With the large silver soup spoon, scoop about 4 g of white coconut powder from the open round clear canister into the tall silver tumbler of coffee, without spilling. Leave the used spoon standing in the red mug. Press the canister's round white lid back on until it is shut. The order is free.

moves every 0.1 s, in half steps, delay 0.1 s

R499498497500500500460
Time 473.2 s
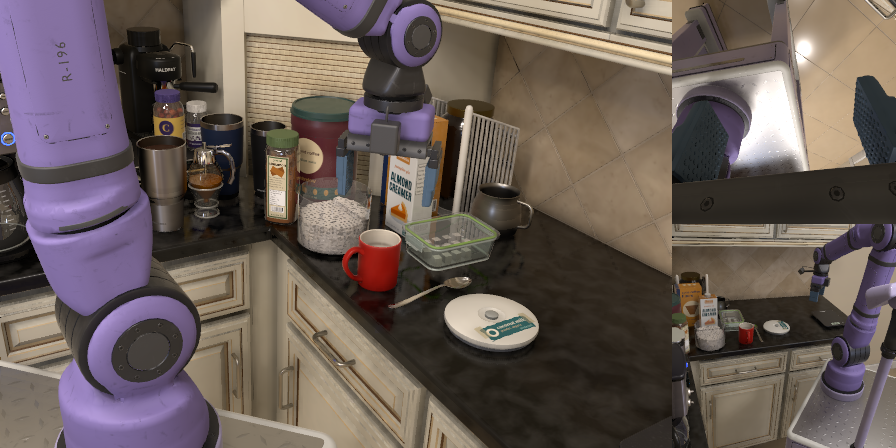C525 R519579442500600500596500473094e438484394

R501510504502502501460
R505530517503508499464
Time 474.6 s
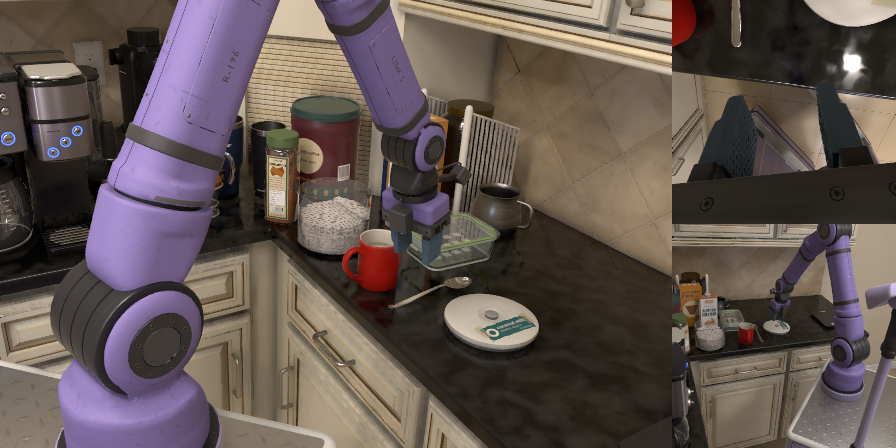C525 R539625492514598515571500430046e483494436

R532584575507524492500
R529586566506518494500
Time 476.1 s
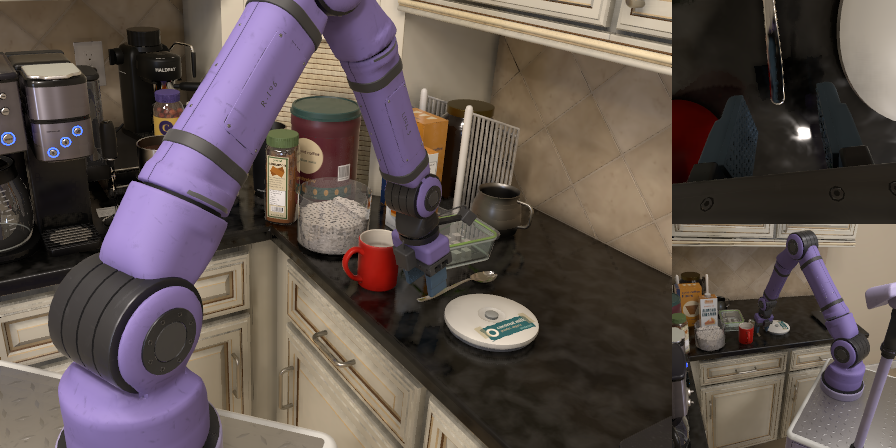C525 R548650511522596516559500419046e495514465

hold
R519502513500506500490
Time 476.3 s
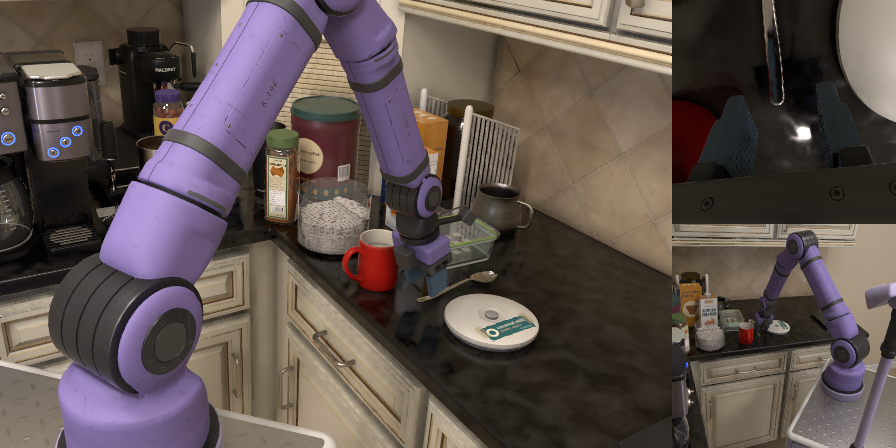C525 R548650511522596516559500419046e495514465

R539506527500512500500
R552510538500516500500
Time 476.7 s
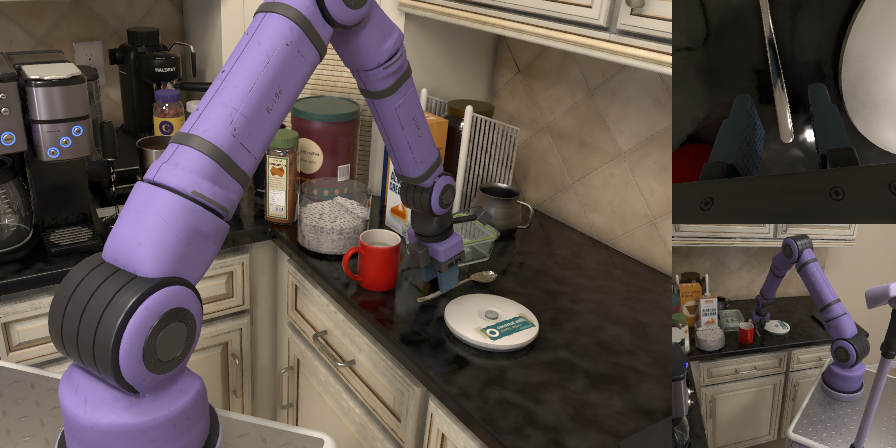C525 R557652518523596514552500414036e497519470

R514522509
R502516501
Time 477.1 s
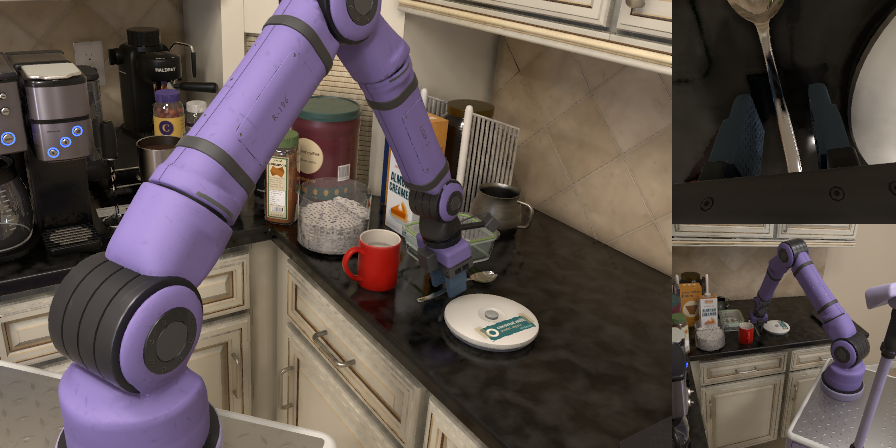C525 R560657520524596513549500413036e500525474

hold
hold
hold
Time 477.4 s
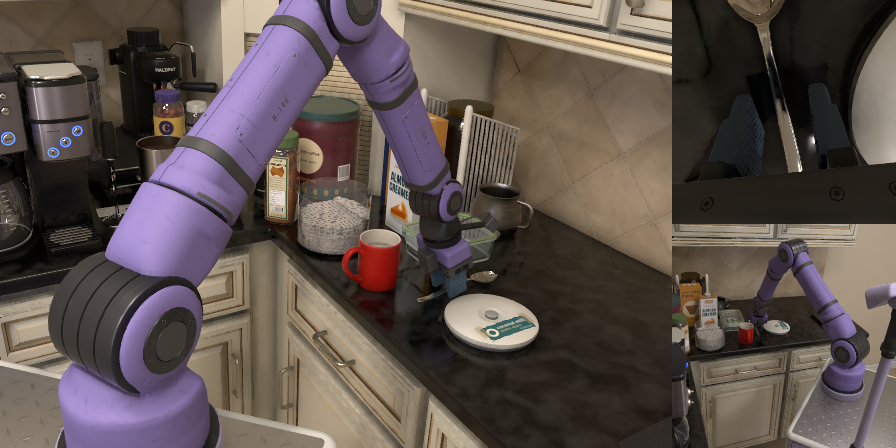C525 R560657520524596513549500413036e500525474

R498498499
R498502499
R498508499
R498508499
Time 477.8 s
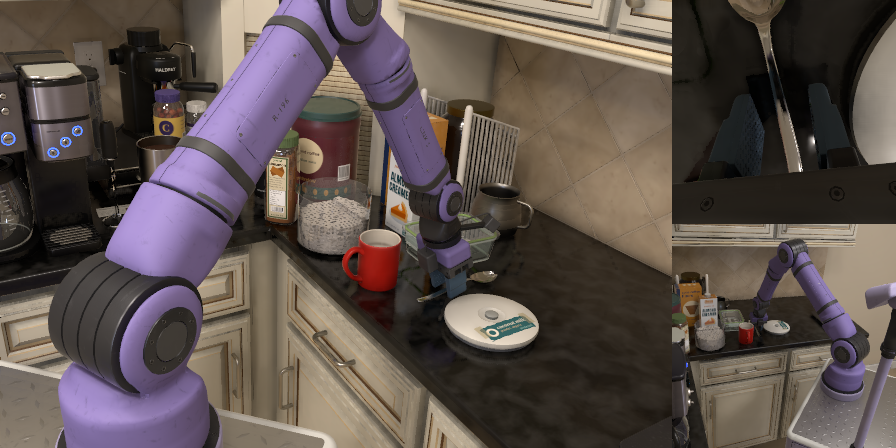C525 R560657520524596513549500413036e500525474

R498508499
R499508497
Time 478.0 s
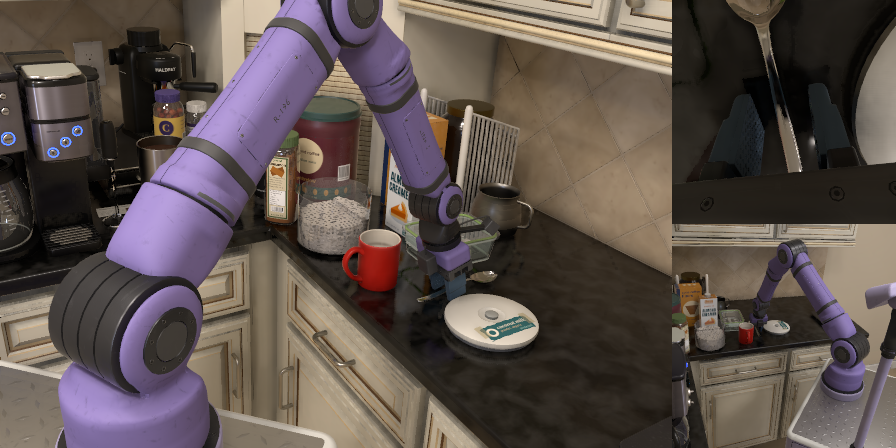C525 R560658520524596513549500413036e500526475

R499498497
hold
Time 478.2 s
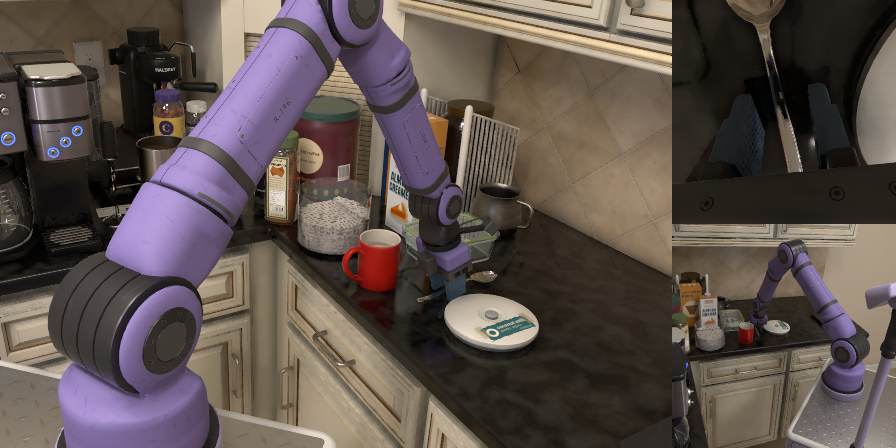C525 R560658520524596514549500413036e501526475

hold
hold
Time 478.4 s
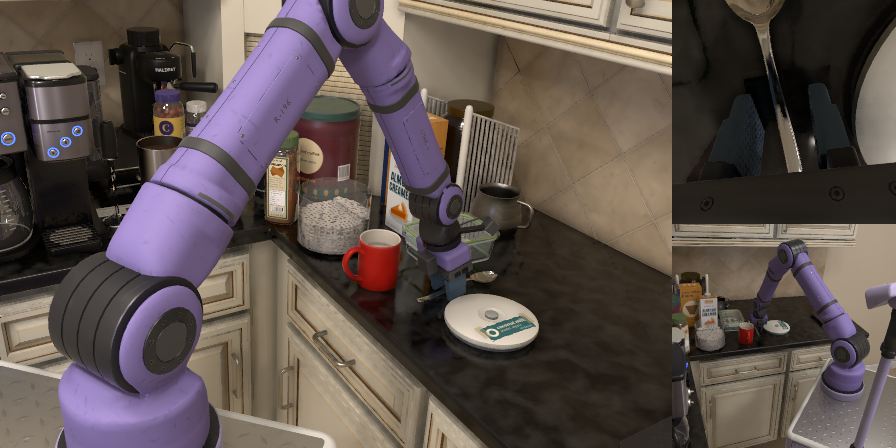C525 R560658520524596514549500413036e501526475

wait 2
R498498499500500500464
hold
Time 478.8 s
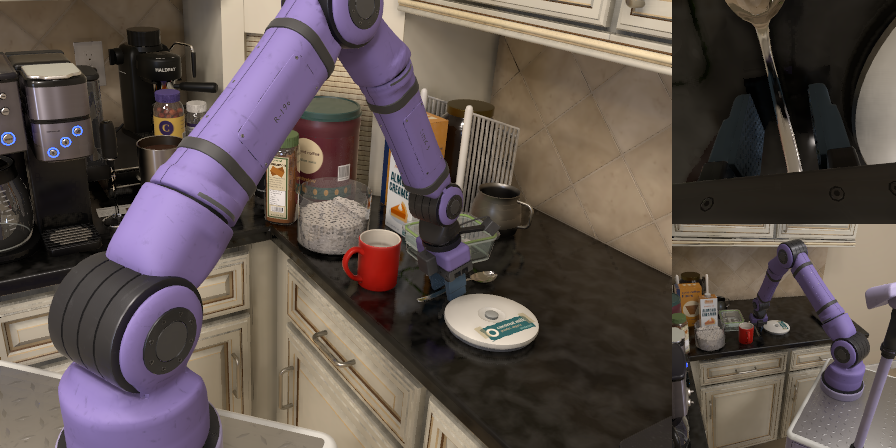C525 R560658520524596513549500413036e500526475

hold
hold
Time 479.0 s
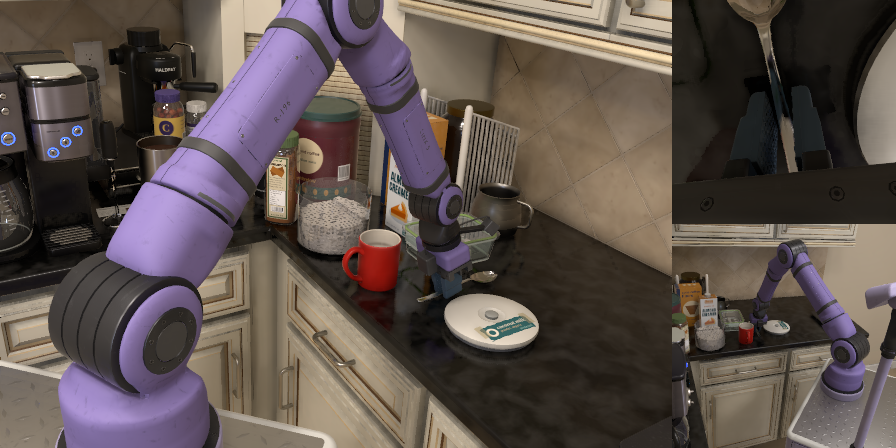C525 R560658520524596513549500413010e500526475

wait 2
R493476491
R487450483500496500500
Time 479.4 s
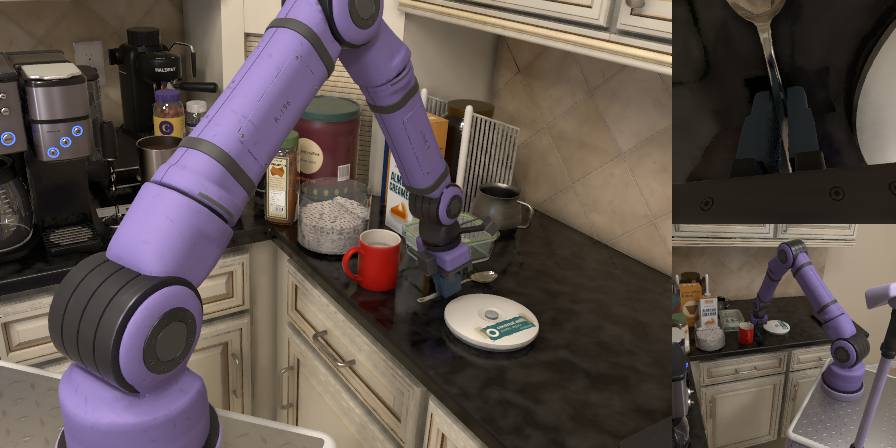C525 R560658520524596513549500413010e500526475

R478420479500482500500
R468402476500470500500
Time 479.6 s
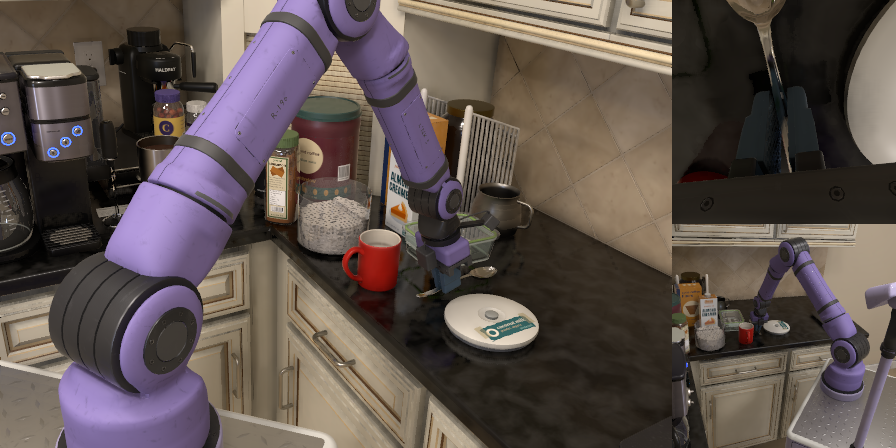C525 R559653519524596514550500413010e499522472

R458392474500462500500
R448394479500460500500
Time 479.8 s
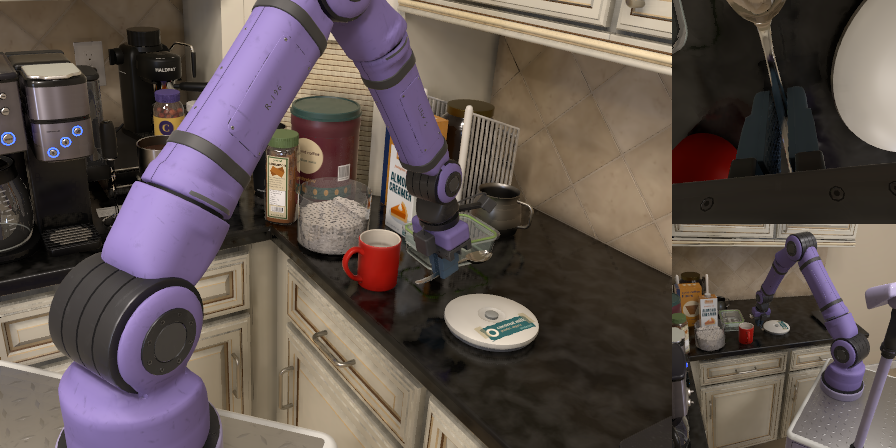C525 R556643516522596516559500419010e496514464

R438398488500460500500
R431402496497460503500
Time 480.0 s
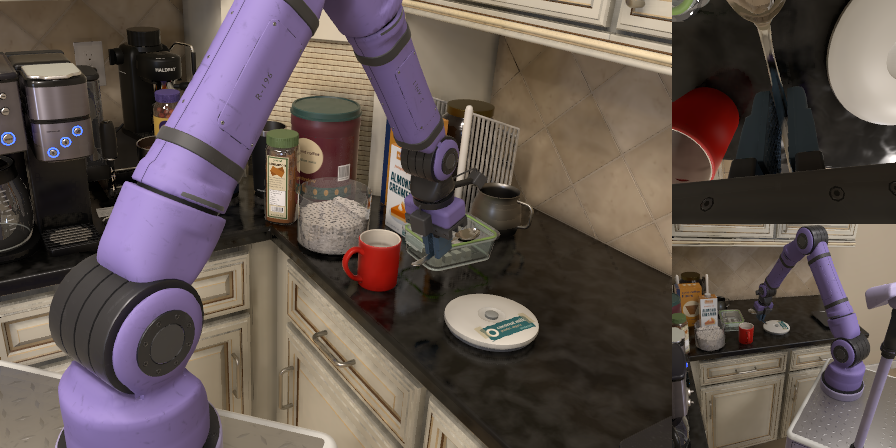C525 R551632514520596520571500429010e493506454

R425412503486460510500
R422422510476462515500
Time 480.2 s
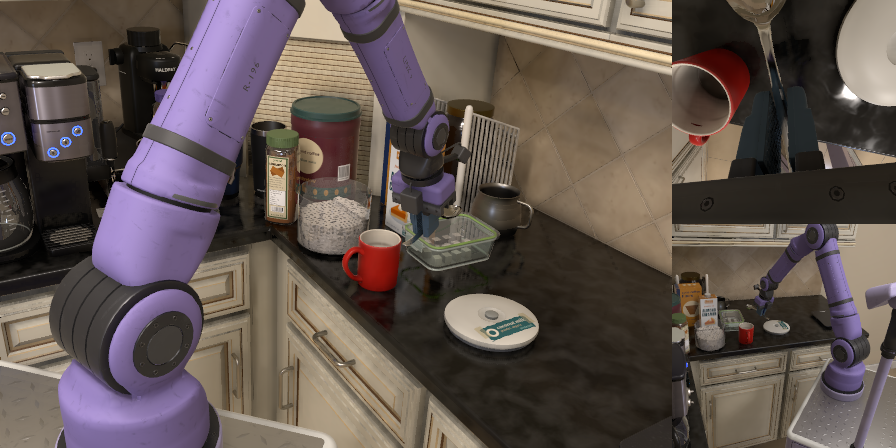C525 R543621514516596521581500441010e488500446

R420434520469464516500
R420446527464466517500
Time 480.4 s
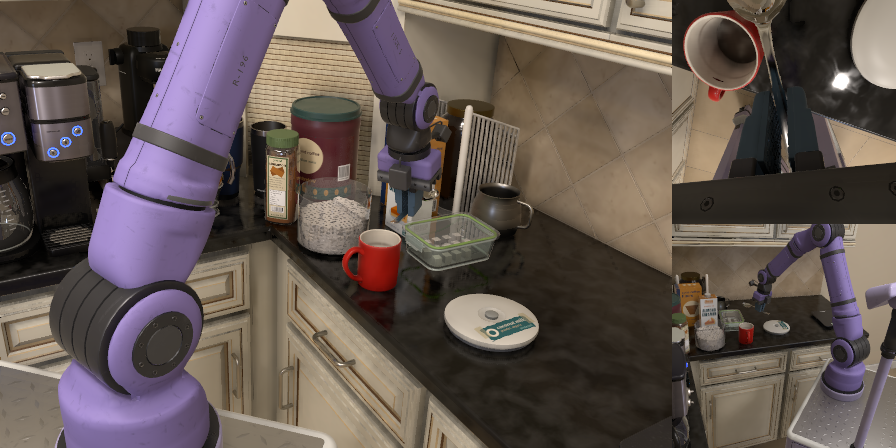C525 R535613515509599515588499453009e484497442

R424460539460466516500
R429470551460466511500
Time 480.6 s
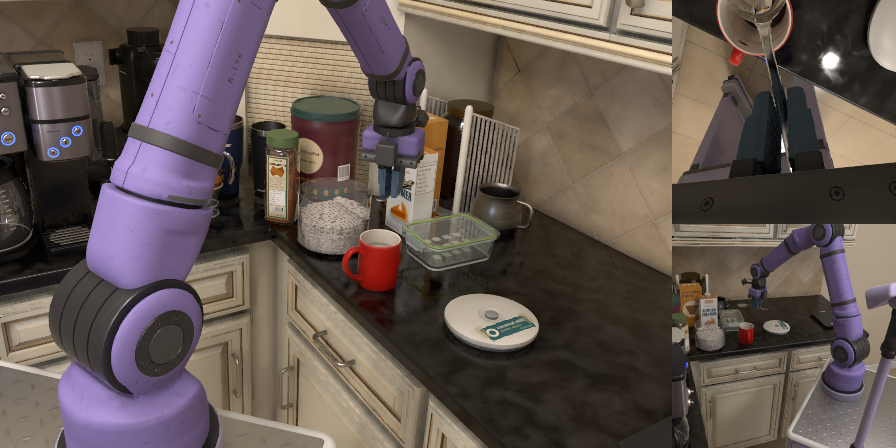C525 R527607517501600502594499466009e481497444

R435482564459466509500
R445492570459468507500
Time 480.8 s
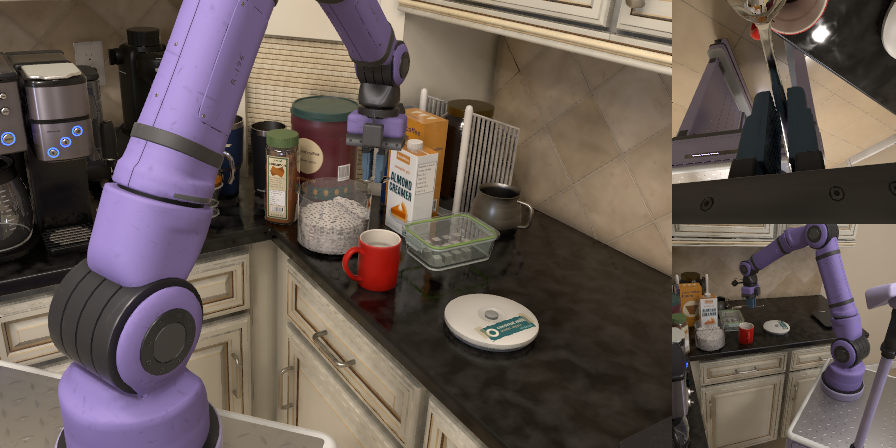C525 R519603523498599487598499478010e481499450

R458504576461468503500
R468512576466470500500
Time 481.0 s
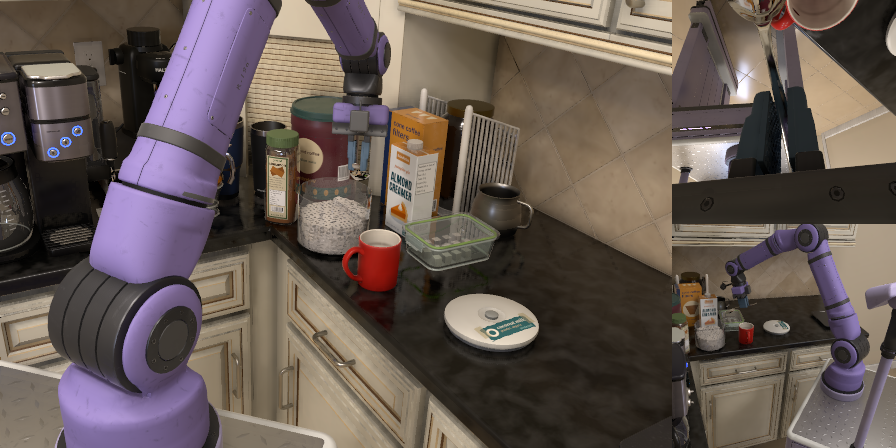C525 R513602531498596472600500491010e481504459

R479516565477480500500
R489514547487490500500
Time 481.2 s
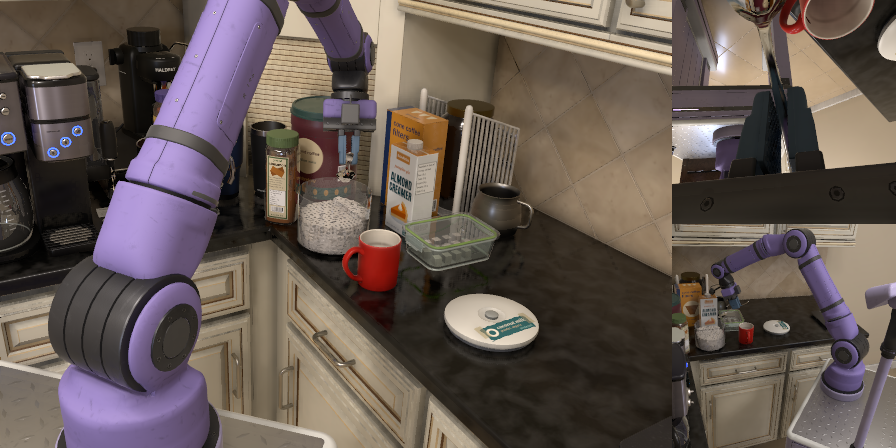C525 R510604539501591459600500502010e481512470

R496506524494496500500
R497502508498498499500
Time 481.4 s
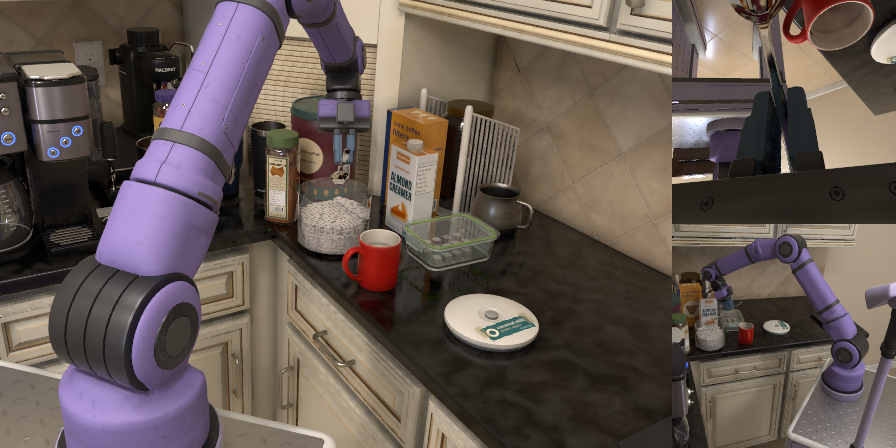C525 R508605545503589454600500507010e482517476

R498498499
hold
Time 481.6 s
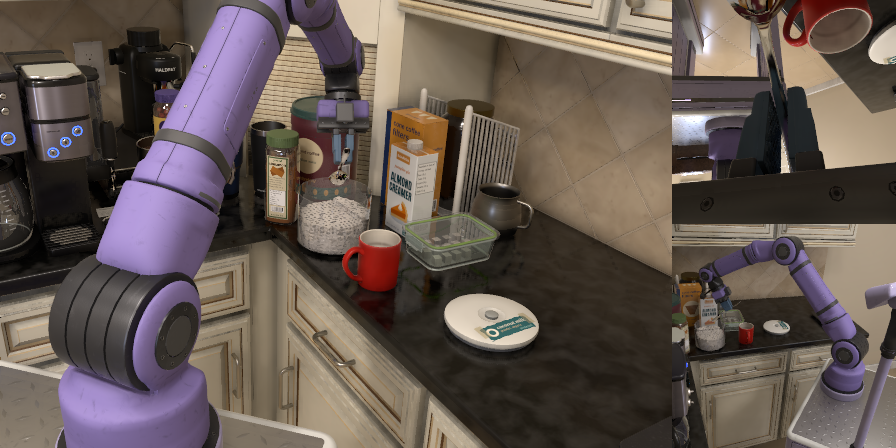C525 R508606546504588453600500507010e482518477

R500500500
R498516506496500501500
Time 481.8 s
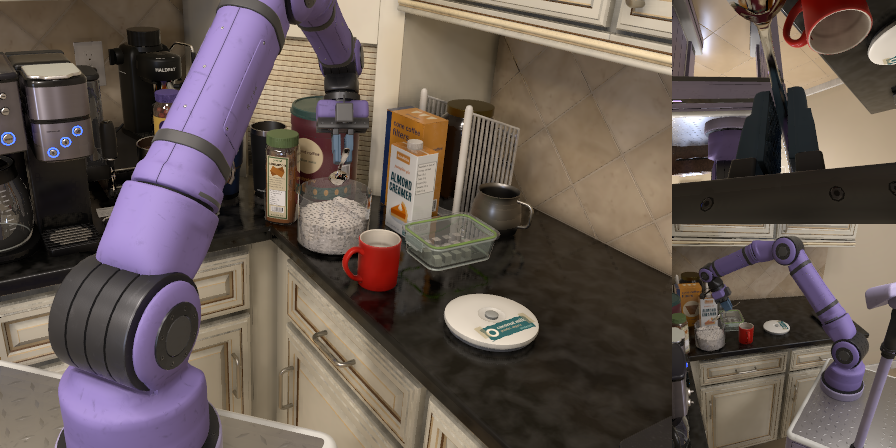C525 R508606546504588453600500508010e481518477

R495534513492500499500
R493546521488500498500
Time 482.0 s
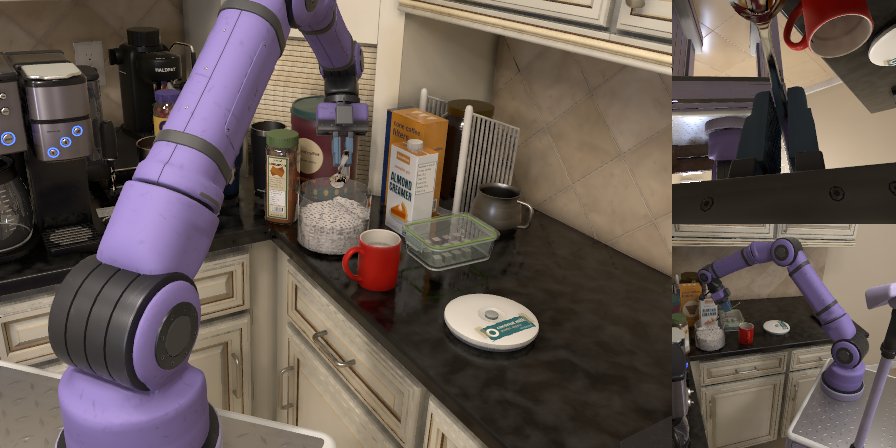C525 R508609547504587451600500508010e482520479

R492550523487500500500
R493544519492500499500
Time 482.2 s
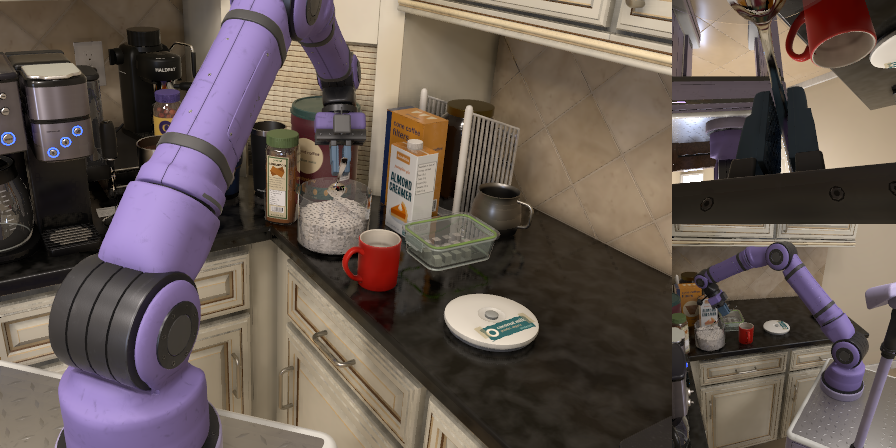C525 R507614550504585447600500507010e482525484

R496534516496500499500
R497528514500500500500
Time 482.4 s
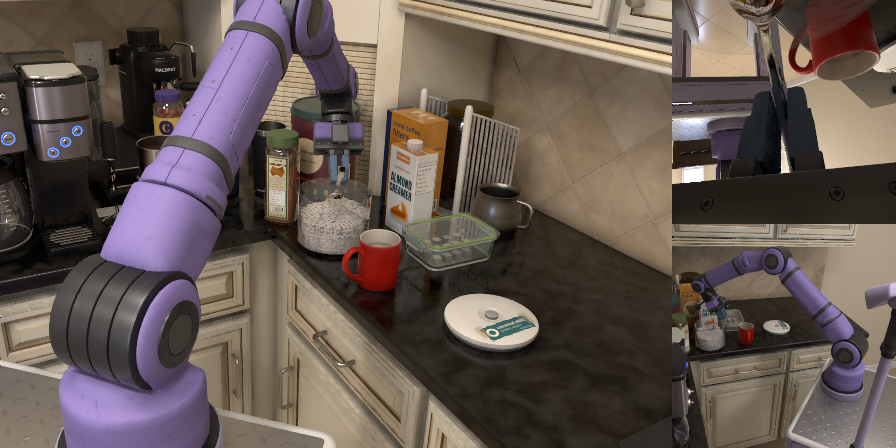C525 R507619552504583445600500507010e482530488

R498528512504500501500
R498524512508500501500
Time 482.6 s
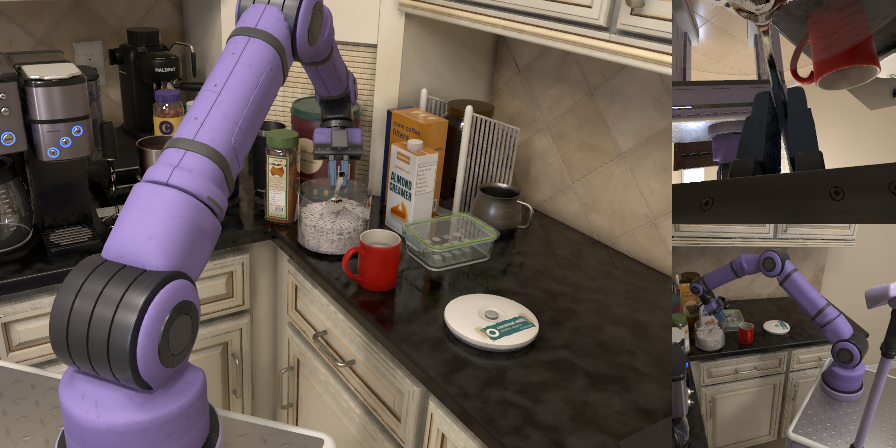C525 R507622553504583445600500507010e483533490

R497524514511500500500
R497522514513500500500
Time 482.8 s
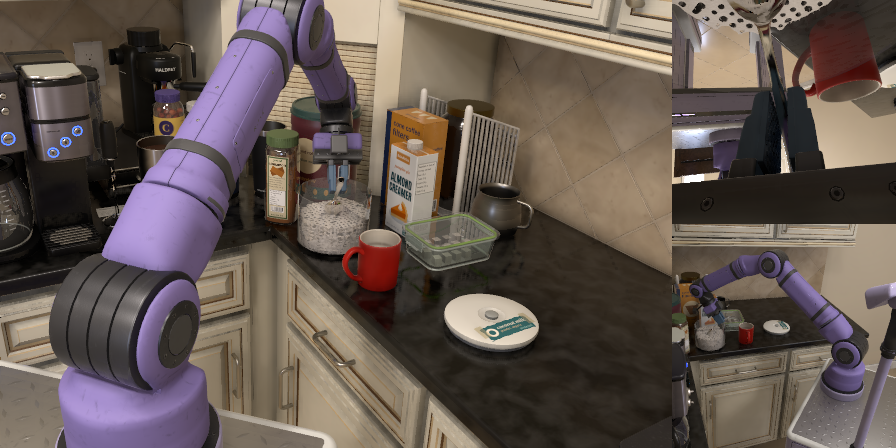C525 R507625555504585448600500507010e483534491

R498518512516500502500
R498516510521500501500
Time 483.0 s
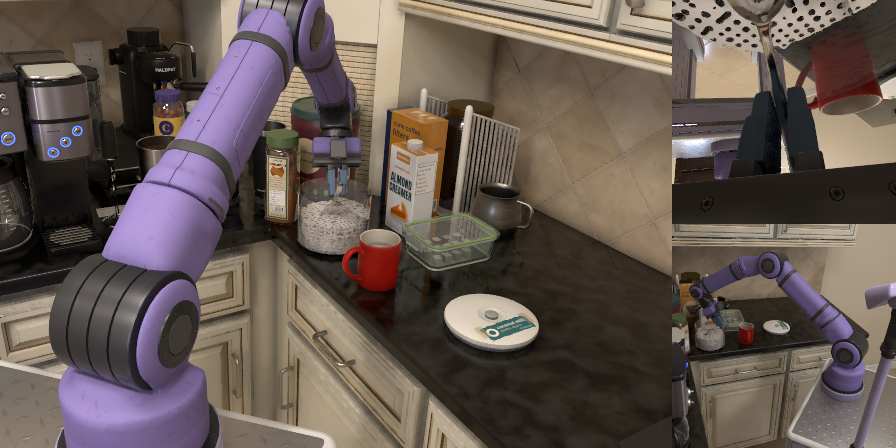C525 R507628557504588452600500507010e483535491

R498514510521500501500
R497512508523500502500
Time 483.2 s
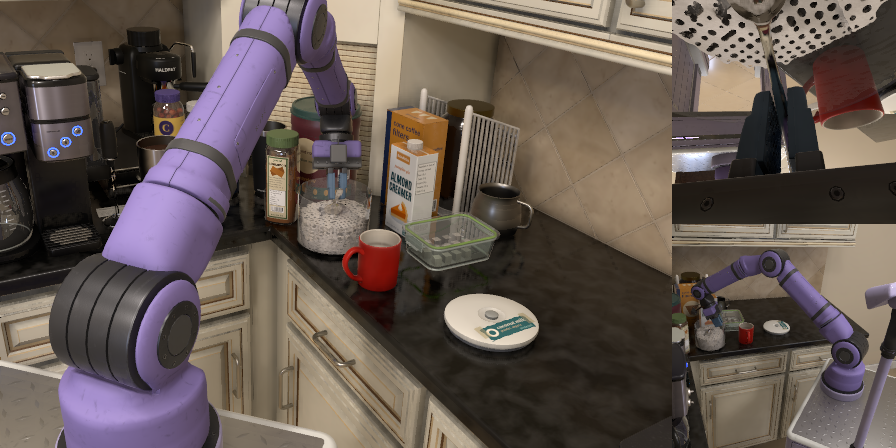C525 R506630558503591459600500507010e484533490

R499510504523500502500
R498502499523500502500
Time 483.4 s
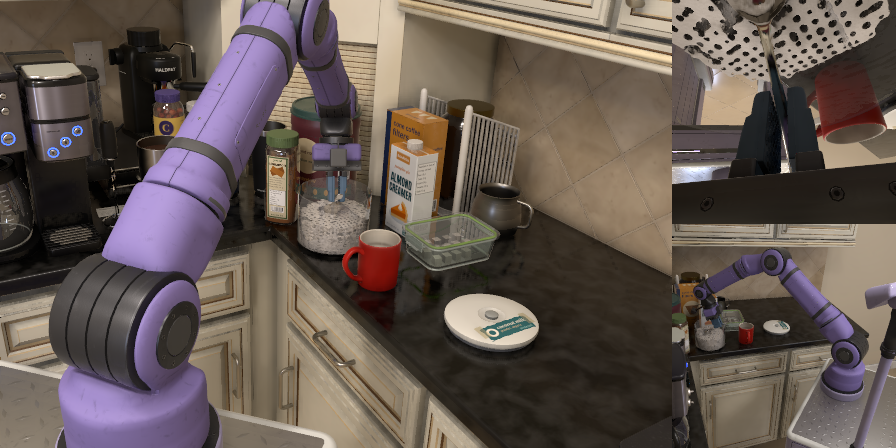C525 R506631559502594467600500507010e485532489

R499494496523500502500
R498488493523500502500
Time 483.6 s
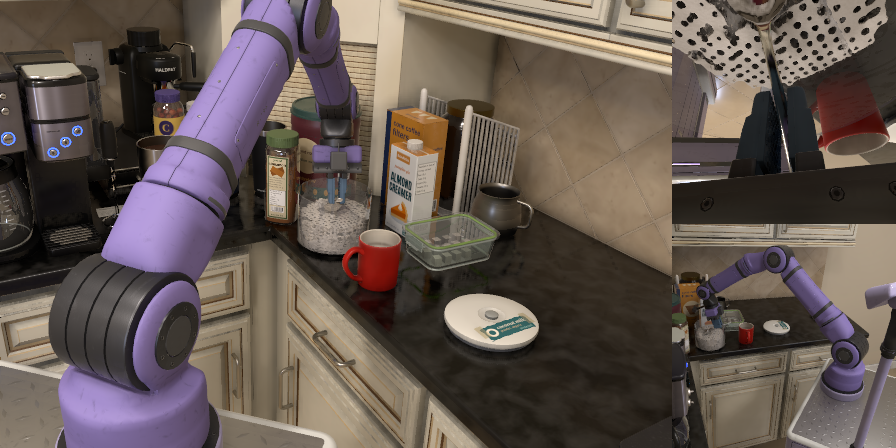C525 R506632559502597474600500507010e485529486

R499486491523500502500
R502484490523500502500
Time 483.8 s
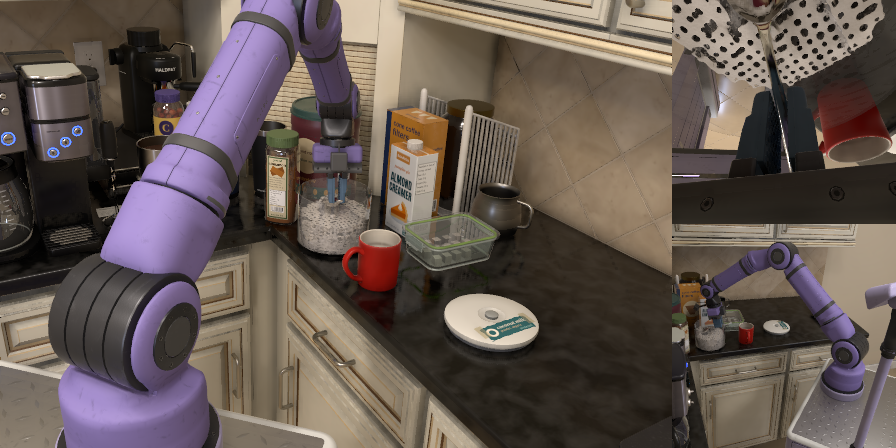C525 R506631558501598483600500507010e486525483

R501480492525500502500
R500478489525500501500
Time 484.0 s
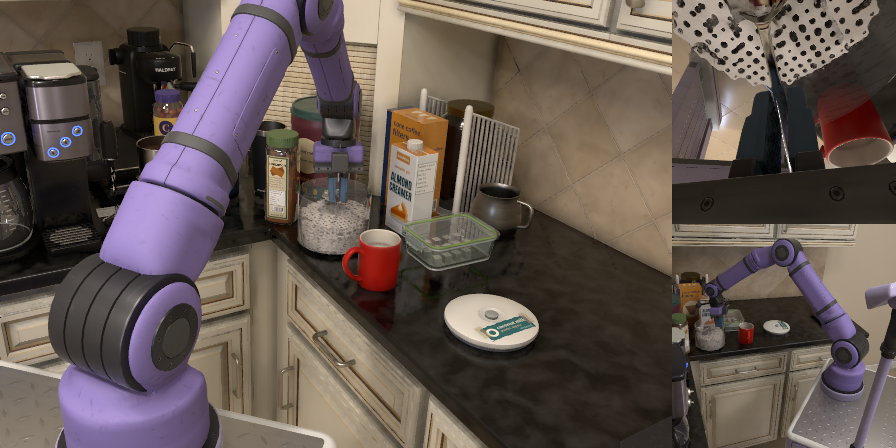C525 R507629557501600491600500507010e486522479

R498482487527500501500
R499486485531500503500
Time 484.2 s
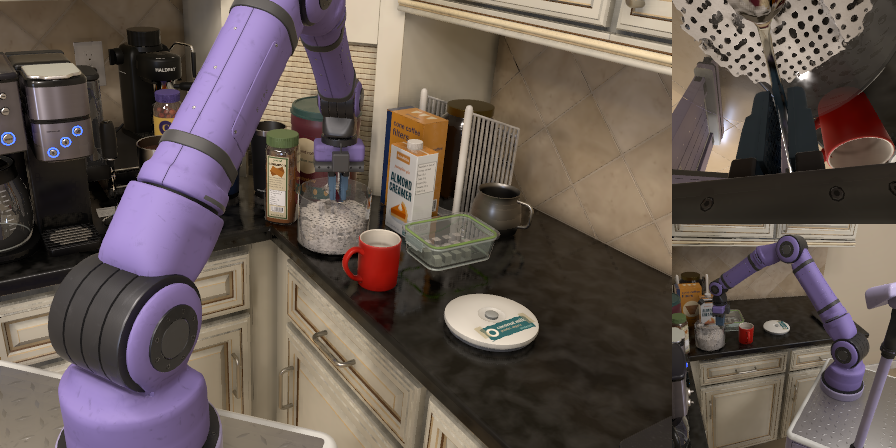C525 R507627556500600501600500507010e487518474

R500490483533500503500
R500490481533498503500
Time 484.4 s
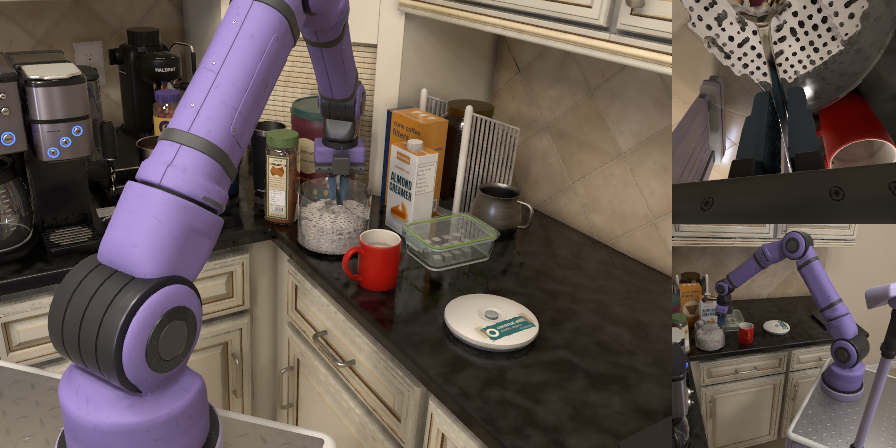C525 R507626555499599513600500507010e488514469

R500490483531498503500
R499492485527500501500
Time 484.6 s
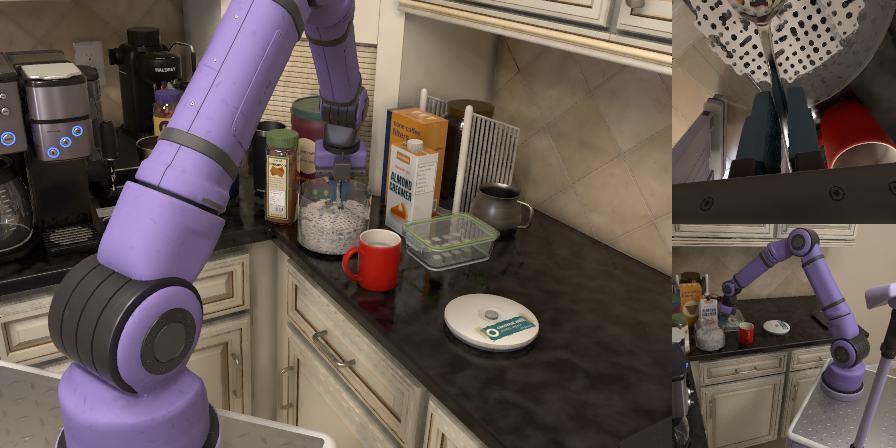C525 R507625553498597525600500508010e489511464

R498492487523500502500
R501494492515500501500
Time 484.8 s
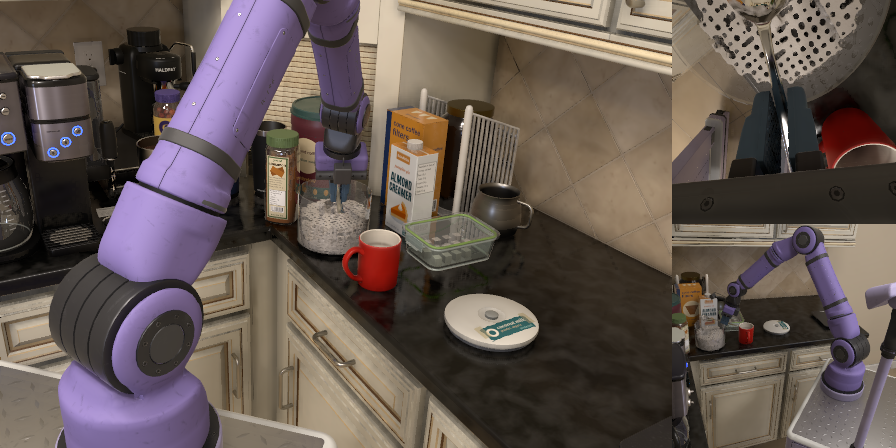C525 R507625552498594534600500508010e491509459

hold
hold
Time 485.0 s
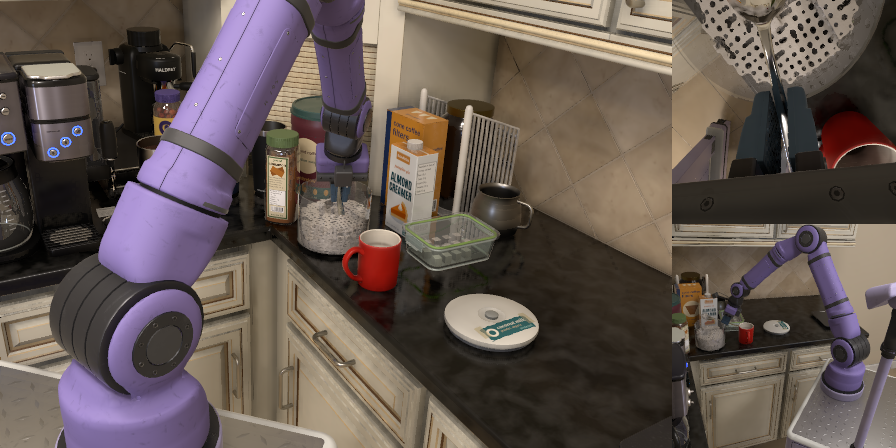C525 R507624551497592538600500508010e493508457

hold
hold
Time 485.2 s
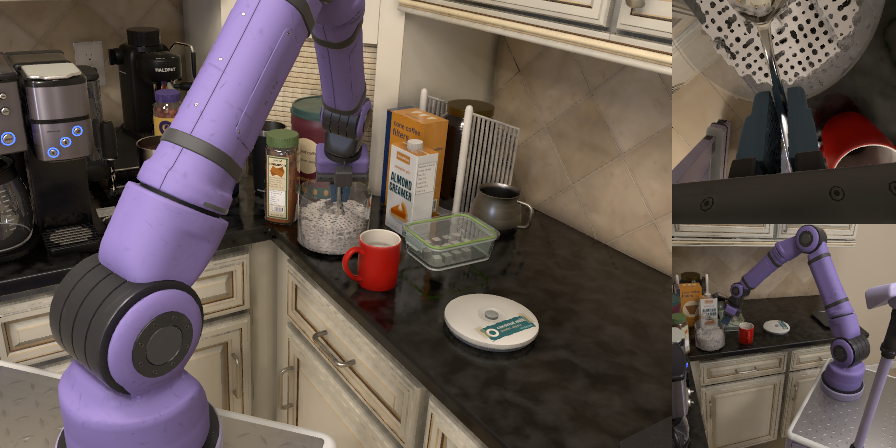C525 R507624551497592538600500508010e493508457

hold
hold
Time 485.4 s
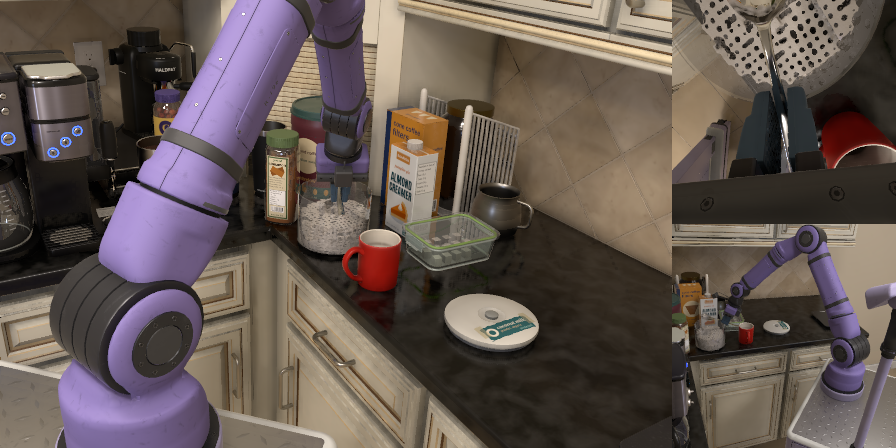C525 R507624551497592538600500507010e493508457

hold
R493486491
